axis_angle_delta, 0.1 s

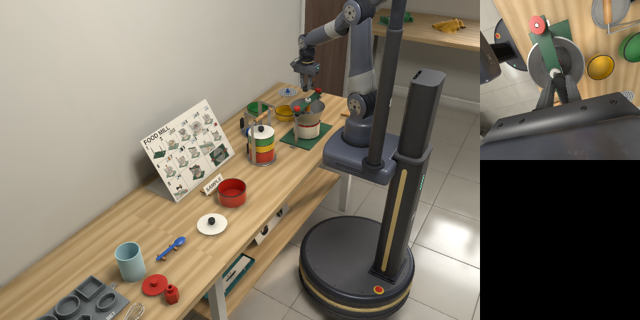R 397 -120 264, 0 0 -100, 100 0 0, 25. Base. Camera -469 1530 1182, 50 -64 -59, -81 -58 -5

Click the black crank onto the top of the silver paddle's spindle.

position: -0.7 -0.2 -0.6; rotation: -0.08 0.04 -1.00 0.3; gripper: 0.0
base: 0.0 0.0 0.0
